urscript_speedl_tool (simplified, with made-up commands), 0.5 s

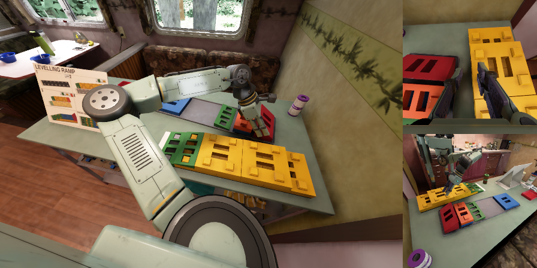R 250 407 370, 56 81 -19, -31 0 -95, 32. Base. Head 14 50. Camera 543, 0 77 64, 100 0 0

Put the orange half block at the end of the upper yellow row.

speedl(in_tool([-0.071, -0.213, -0.032, -0.11, 0.13, 0.13]), a=5)
rq_move(188)
set_base([0.000, 0.000, 0.000])
set_head([0.00, 0.00])
